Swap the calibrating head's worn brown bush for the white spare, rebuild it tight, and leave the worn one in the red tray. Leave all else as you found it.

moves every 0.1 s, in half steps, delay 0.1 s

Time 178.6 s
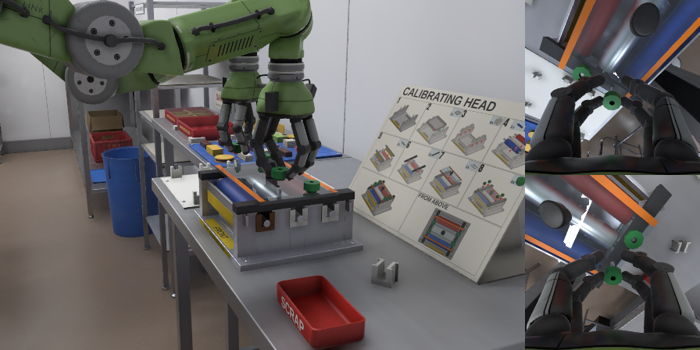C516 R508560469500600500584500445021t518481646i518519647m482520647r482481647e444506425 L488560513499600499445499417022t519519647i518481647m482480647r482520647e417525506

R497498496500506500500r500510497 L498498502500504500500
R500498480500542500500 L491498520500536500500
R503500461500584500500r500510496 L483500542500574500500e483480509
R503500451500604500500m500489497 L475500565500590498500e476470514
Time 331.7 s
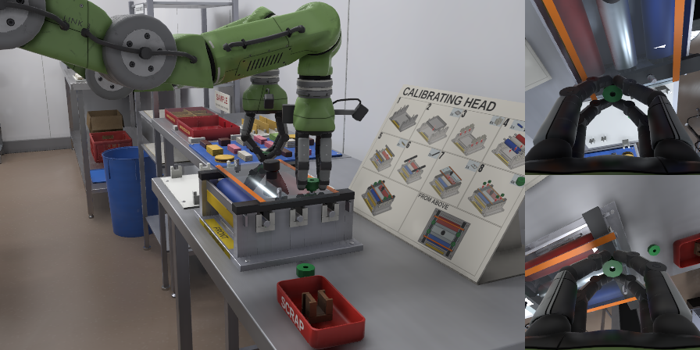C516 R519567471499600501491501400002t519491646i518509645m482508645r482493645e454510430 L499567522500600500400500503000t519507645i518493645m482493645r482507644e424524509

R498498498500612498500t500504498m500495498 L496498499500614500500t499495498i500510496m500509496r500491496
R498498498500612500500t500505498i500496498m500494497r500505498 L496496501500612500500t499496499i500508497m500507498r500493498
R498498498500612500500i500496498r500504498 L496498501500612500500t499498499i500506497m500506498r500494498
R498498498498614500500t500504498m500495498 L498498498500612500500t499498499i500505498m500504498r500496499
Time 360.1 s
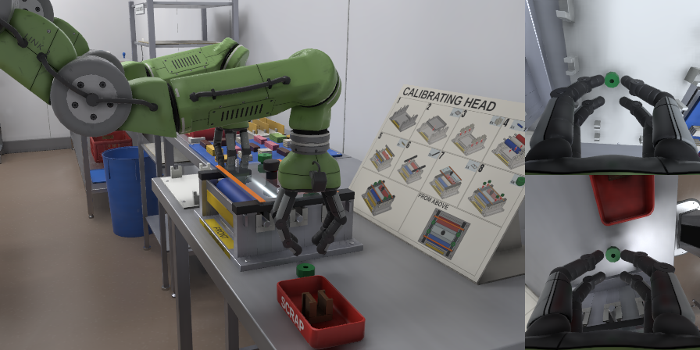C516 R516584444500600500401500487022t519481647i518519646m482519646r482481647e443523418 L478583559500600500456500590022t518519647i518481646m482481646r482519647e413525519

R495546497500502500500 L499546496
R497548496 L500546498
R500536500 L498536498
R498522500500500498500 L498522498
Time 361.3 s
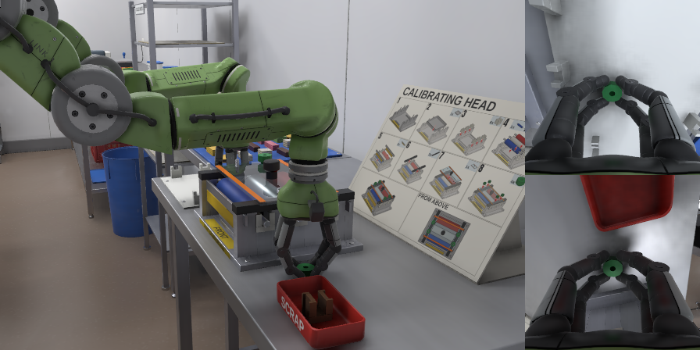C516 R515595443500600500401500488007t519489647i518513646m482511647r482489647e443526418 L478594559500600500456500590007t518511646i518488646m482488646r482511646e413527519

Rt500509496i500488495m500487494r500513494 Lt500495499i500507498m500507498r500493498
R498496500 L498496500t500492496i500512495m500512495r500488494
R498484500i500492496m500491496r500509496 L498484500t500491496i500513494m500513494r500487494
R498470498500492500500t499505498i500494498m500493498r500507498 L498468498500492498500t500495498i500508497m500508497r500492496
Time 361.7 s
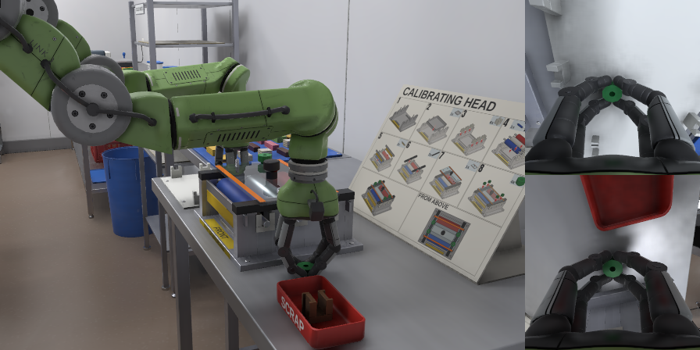C516 R515595444500600500401500488001t519492645i518509645m482508645r482493645e442526418 L478593559500600500456500590000t518508645i518492645m482492645r482508645e413527519

R498450498500454500500t499504498m500494498r500506498 L498444490500452498500t500497499i500506498m500505498r500494498
R498432500500414500500i500495498 L500422480500410500500t500498499i500505498
R498420500500396500500r500505498 L505408457500390502500t500499499i500504498m500504498r500496498
R496418501500390502500t500503499i500496498m500495498 L508402432498386502500t500500499i500502499m500502499r500497498
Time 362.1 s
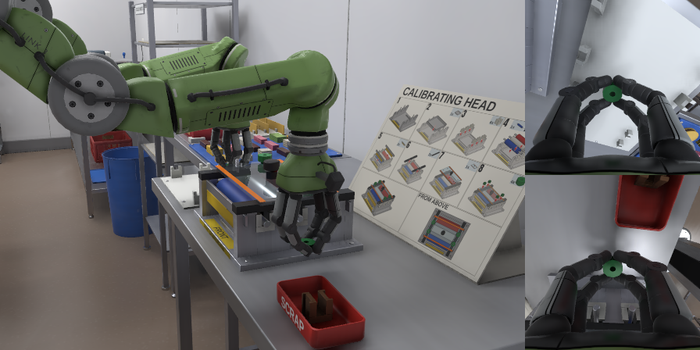C516 R515582444501600500415501447002t519492645i518509645m482508646r482493645e442523418 L479580556501600500421500561000t519508645i518492645m482492645r482508646e412526518

R497418505500390502500r500504498e507450505 L511406413498386500500t499500500i500501500m500501500r500498499
R494420511500392500500m500496498 L513418402498386500500t499497499i500504499m500504499r500495498e504476475
R484430527498392500500 L515444390498386500500t499494497i500509496m500509496r500490495e501470469
R477444545498390500500i500497499r500504498 L514470384498386502500t500493497i500510495m500511495r500489495e498474468
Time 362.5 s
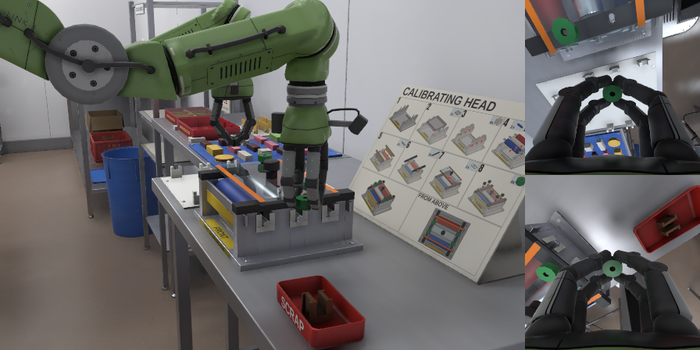C516 R514565446501600500482500402002t519491646i518509645m482509646r482492645e442513418 L482561537501600501402501480001t519508645i518491645m482491646r482509645e412523513

R470466560500390502500t499503499e500480514 L511494399498386500500t500494498i500508496m500509496r500491496e501496473
R465486569500392502500i500496499e501490516 L508510421498394500500t500495498
R467504567500392502500 L505516457498436500500r500491496
R474512557500400500500 L502512486498478498500i500507497m500507497r500492497
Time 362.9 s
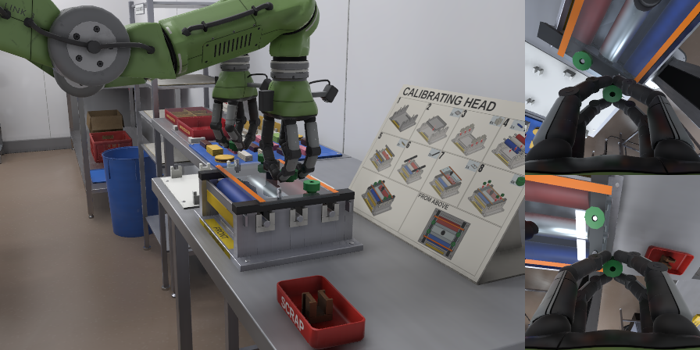C516 R508559459500600500561499421002t519491646i518510645m482509645r482492645e441508421 L484561517500600501446500416000t519507645i518492645m482492645r482508645e411522507

R484514533502438500500 Lt499496498i500506497
R492512510t500502499i500497499m500497499r500503499 Lt499497499i500506498m500506498r500493498
R496506499
Ri500498499m500498499r500502499 Li500505498
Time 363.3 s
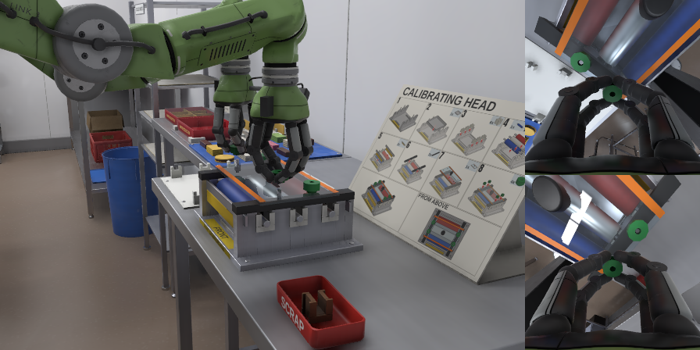C516 R505562466500600500586500449002t519491646i518510645m482509646r482492645e441507423 L484562516500600500449500414000t519508645i518492645m482492645r482508645e411524506

R500500498500500500500 Lt500497499i500504498m500505498r500495498
Lt500499499i500503498m500503498r500496498
Ri500496498m500496499r500504499 Li500502499m500502499r500498499
Rt500503498i500495497m500495498r500505498 L498500500t499500500i500501500m500501499
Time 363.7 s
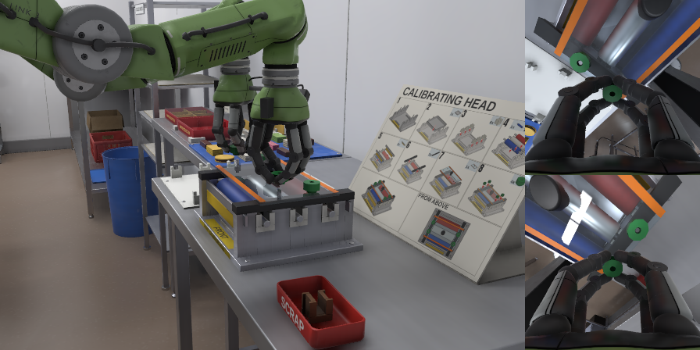C516 R505562465500600500586500449003t519491646i518510645m482509646r482492645e441507423 L484562516500600500449500414001t519508645i518491645m482491645r482508646e411524506

R498498498t500504498i500494498 Lt500498499i500503499m500504498r500495498
R496500499i500495498 L498502498t500494498i500509497m500509496r500490496
R495506497t499506498i500492497m500492497r500508496 L498510498i500509496r500491496
R495510497t499507497i500491496m500491496r500510495 L498512500
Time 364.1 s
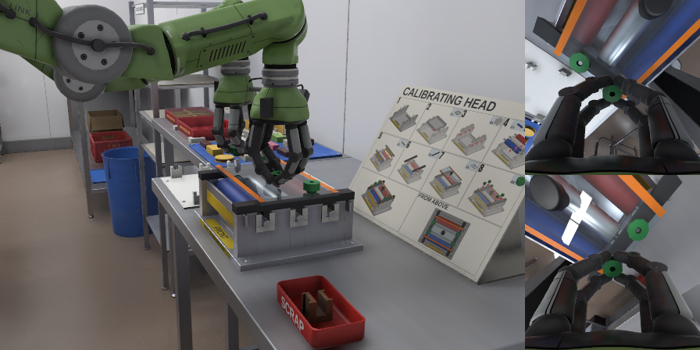C516 R505563465500600500586500449002t519491645i518509645m482509645r482492645e441507423 L484563516500600500449500414000t519508645i518492645m482491645r482508645e411524506

R498510498r500509496 L498510500t499497498i500506497m500507497r500493497
R498510500t500505498m500492497r500508497 L498508498t499498499i500504498m500505498r500495498
R498508500i500492497m500493497r500507497 L498508500t499499500i500503499m500503499r500496499
R498506500i500493497 L498506500t500498499m500504498r500495498
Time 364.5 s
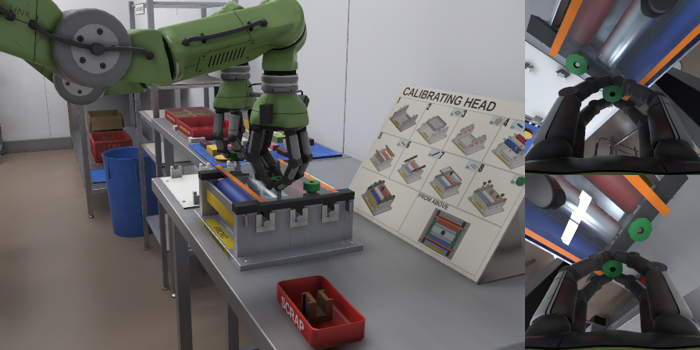C516 R505565465500600500586500449001t519492645i518509645m482508645r482493645e441508422 L484565516500600500449500414000t519508645i518492645m482491645r482508645e411526506

Rt499502499i500497499m500497499r500503499 Li500505498m500505498
Rm500498499 Li500504499m500504499r500495498
Ri500497499r500502499 Lr500496498
Rm500497499 Li500504498m500505498r500495498
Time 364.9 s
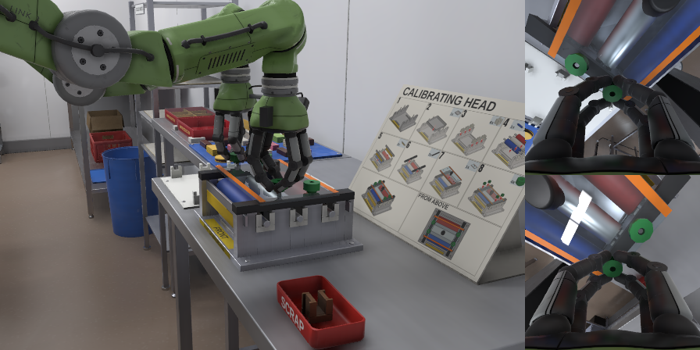C516 R505566465500600500586500449002t519491646i518509645m482509645r482493645e441509422 L484566516500600500449500414001t519508645i518491645m482491645r482508646e411526506

Rr500503499 L498500498i500505498
R498502500i500496498m500496499r500504498 L498502500i500504498
R498504500 L498504500
R498506498 L498506500i500504498
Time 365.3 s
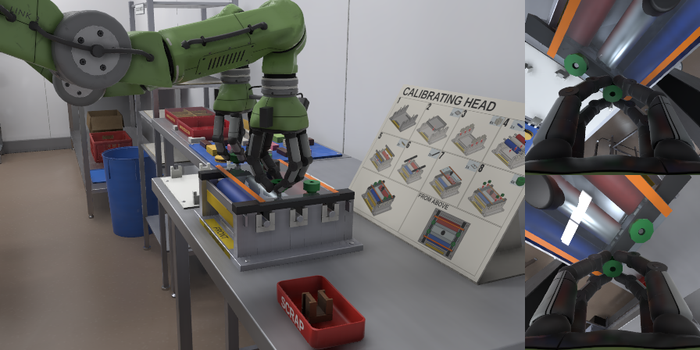C516 R505566465500600500586500449002t519491646i518509645m482509646r482492645e441509422 L484566516500600500449500414000t519508645i518492645m482491645r482508646e411526506

R498506498500526500500 L498506500500526502500
R498502498500570500500 L498502498500572502500t499497499i500505498m500505498r500494497
R498500498500602500500t500504498i500495498m500495498r500504498 L498502498500602500500t499496499i500507498m500506498r500492497
R498502498500612500500t500506498i500493498m500493497r500506498 L498504498500612500500i500508497m500507497r500491496
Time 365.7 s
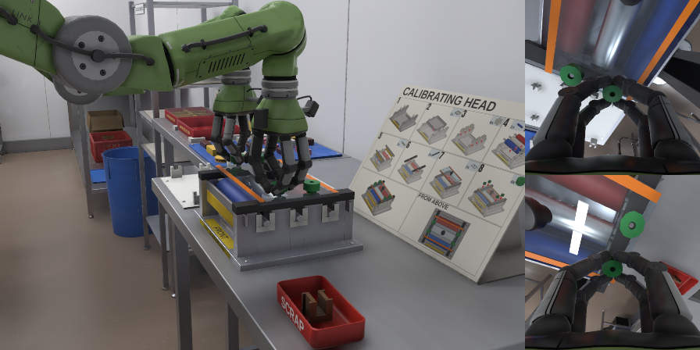C516 R505567465500600500564500423002t519491646i518509644m482509646r482493645e441510422 L484567516500600500423500437000t519507645i518491645m482492645r482508645e411525506

R498502498500614500500t500507497i500491496m500491496r500508496 L498502500500614500500r500492497e494484499
R498500498500612500500t499508497i500490496m500490496r500510496 L498502500500614500500t500497499i500505498m500505498r500493497
R498500500500612500500i500491497m500489495 L498504498500614500500t500499499i500504498m500504499r500495498
R498500500500614500500t499507497i500493497r500509496 L498502498500614500500i500502499m500502500r500496499
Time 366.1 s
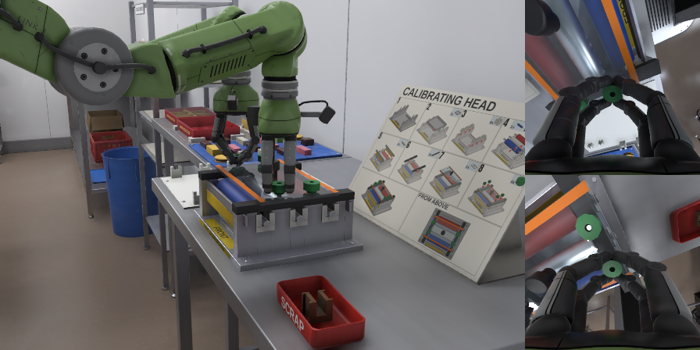C516 R505567465500600500483500401000t519492645i518507644m482508645r482494644e441514423 L484567516500600500401500517000t519507645i518492645m482492645r482508645e410522506

R498500498500614500500t500505498i500495498m500492497r500506498 L498502498500614500500t499500500m500501500r500497499
R498500498500612500500t500503499i500497499m500494498r500504499 L496502501500614500500t499498500i500504499m500503499r500494498e496482499
R498500498500612500500t499502499i500499500m500496499r500503499 L498502498500612500500t499497499i500506498m500505498r500492497
R500500500500612500500t499501500i500500501m500498500r500501500 L498502498500612500500r500493497
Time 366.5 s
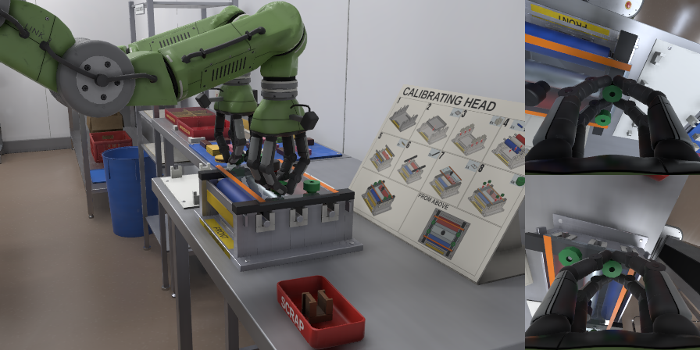C516 R505567465500600501414501449000t519492646i518507644m482507645r482493645e441518423 L484567516500600500449500586001t519508645i518491645m482492645r482508646e409519506

R500500498500612500500t499500500i500501501m500499500 L498502498500614500500t500499499i500504498m500504498r500495498
R498500498500612500500i500502501r500499500 L498502498500614500500i500502499m500502499r500497499
R498500498500614502500m500499500 L498502498500614500500t499500500m500501499e498478500
R498500498500614502500t499500500i500502501r500499501 L498502498502612500500t499498500i500505499m500504499r500494498
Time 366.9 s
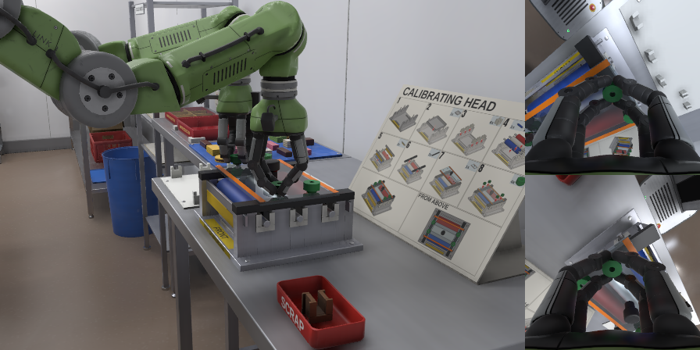C516 R505567465501600500405500532000t519491646i518507645m482508646r482493645e442521423 L484567516500600500532500595001t519508645i518491645m482492645r482509646e408516506

R500500498500612500500i500503501m500501500r500499501 L498502498502612500500t499496499i500508497m500507497r500491496
R498500498500612500500 L496502499500614500500
R498500498500614500500 L498502498500614502500t500498499i500506498m500505498r500493498
R498500498500612502500t500499500r500498501 L498502500500612502500t500499499i500503498m500503499r500496498
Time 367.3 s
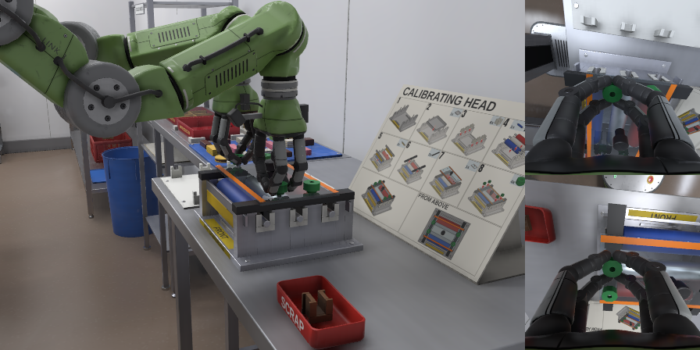C516 R505567465501600500462500593001t519491646i518508645m482509646r482493645e443524424 L484567516500600500593500538000t519507645i518492645m482492645r482508645e408512506

R498500498500612502500 L496502501500614500500t499500500i500502499m500501500r500497499
R498500498500612500500 L496502499500614500500t499501500i500501499m500501500r500498499
R498500498500612500500i500502501 L498502500500612500500t500499500i500504499m500503499r500495498
R498500500500614500500r500497501 L498502500500612500500t500498499i500506498m500504498r500494497e500496500
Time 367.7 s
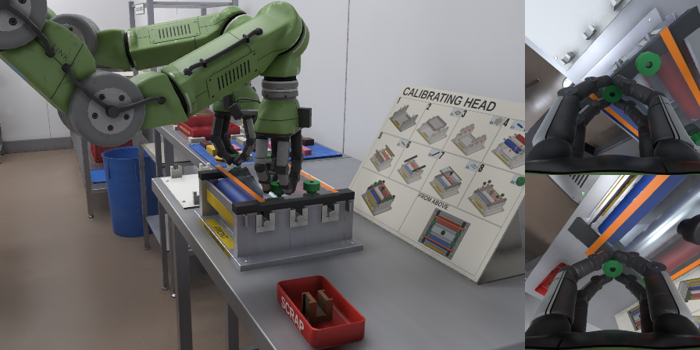C516 R505567465500600500545499589002t519491646i518509645m482510646r482494645e443528424 L484567516500600500589500454001t519508645i518491645m482492645r482509645e408508506

R498500500500614500500e502506502 L498502498500614500500t500497499i500507498m500506498r500492497e500506500
R498500500500612500500 L498500500500614500500r500493498
R498500498500612500500i500501500r500498500e503502504 L498502500498614500500i500507497m500505498r500493497e500500500
R498500498500612500500t499500500m500499499r500499500 L498502500500612500500t499498499i500506498r500494498
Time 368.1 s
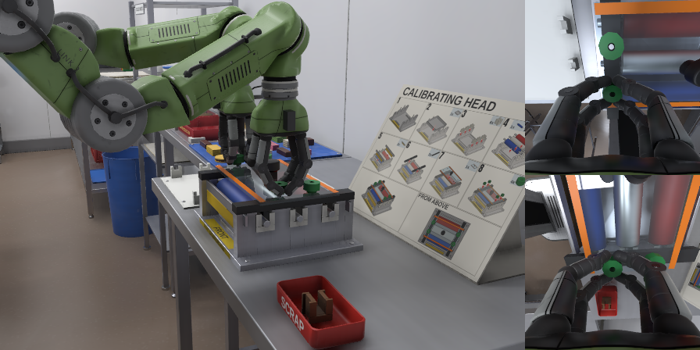C516 R505567465500600500597500523002t519491646i518509646m482509646r482493645e444530425 L484567516500600500523500403000t519507645i518491645m482493645r482508645e408507506

R498500500500586500500m500499499r500498500 L498502498500586500500t500499500i500503499m500502499r500497499
R498500500500540500500t500496500i500505501m500503500r500494501 L498500498500540500500t500499500i500499500m500499500r500499500
R498500498500484500500t500493501i500508502m500507501r500490502 L498500498500484500500t500501500i500499500m500499500r500501500
R498498498500430500500t500492501i500509501m500508501r500489502 L498502500500430500500t500502500i500499500m500498500r500502500
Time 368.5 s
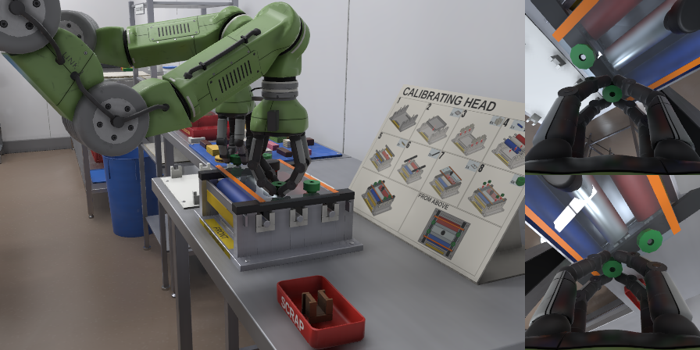C516 R505567465500600500597500476005t519489646i518510645m482510646r482491645e445531425 L484567516500600500476500403001t519507645i518490645m482491645r482509646e408507506

R498498500500398500500t500494501i500507501m500508501r500492501 L498502500500398500500t500503500i500498500m500498500r500503500
R498498500500388500500m500504500r500496500 L498500500500386500500t500503500i500496500m500497500r500504500
R500498500500388500500t500499500i500501500m500501500r500499500 L498500498500384500500t499507501i500492501m500493501r500508501
R498498498500388500500 L498498498500386500500t499507501i500490501m500493501r500509501
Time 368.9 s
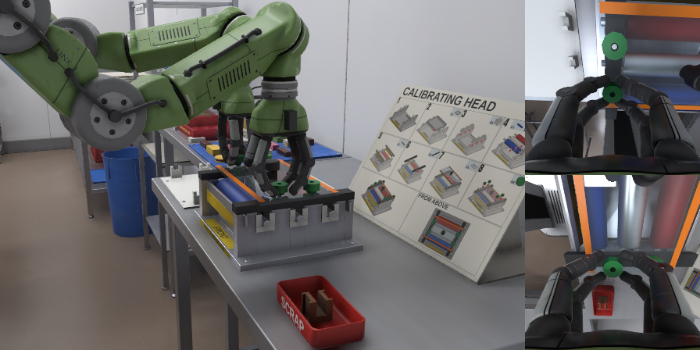C516 R505567465500600500587500549020t519482647i518518647m482518646r482482647e444529425 L484568516500600500549500413007t519511645i518488645m482488645r482512645e408510506

R498498498500388500500 L498498498500388500500i500494501m500495501r500506501
R498498498500388500500 L498498500500388500500i500499500r500502500
R498500500500388500500 L498498500502388500500i500501500
R498500500500388500500e498478498 L498498500502386500500
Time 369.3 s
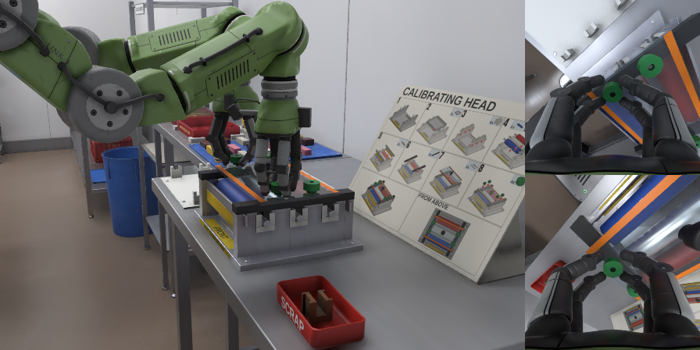C516 R505567465500600500520500598020t519482647i518518647m482518646r482482647e443526424 L484567516500600500598500480020t518518647i518481646m482482646r482518646e408514506

R498498498500386500500 L498500498500386500500
R498498498500386500500 L500498498500388500500
R498500500500388500500 L498500498500388500500
R498498500500388500500 L498498500500388500500
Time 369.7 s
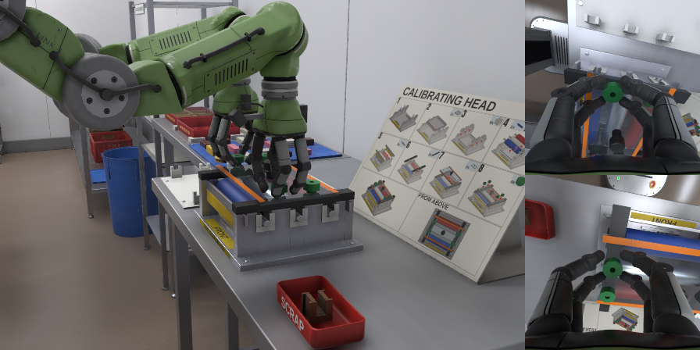C516 R505567465500600500438500578020t519482647i518518647m482518646r482482647e442522423 L484567516500600500579500562020t518518647i518482646m482482646r482518646e409517506

R500498498500388500500 L498500500500388500500
R498498498500388500500 L498498498500388500500
R498498500500388500500 L498498498500388500500
R498498500502388500500 L498498500500388500500
